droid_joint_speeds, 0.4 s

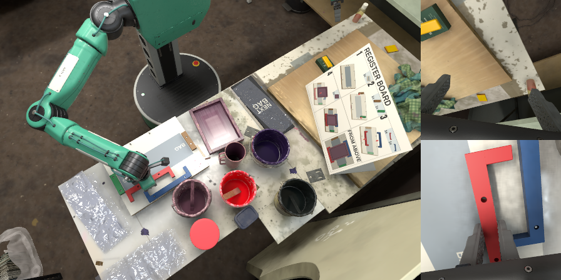R joints 58 64 -58 97 77 -94 122, 573 -446 49, 0 0 -100, 100 -7 0, 19. L joints 98 97 -85 116 72 -92 64, 452 609 209, 28 31 -91, -73 68 1, 110. Torso joints 464. Base. Camera 895 -392 1056, -29 22 -93, 59 81 1

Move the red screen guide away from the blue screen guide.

[-0.12, 0.24, 0.06, 0.58, 0.10, 0.00, 0.34, 1.00, 0.00, 0.00, 0.00, 0.00, 0.00, 0.00, 0.00, 0.00, 0.000, 0.000, 0.000, 0.000]
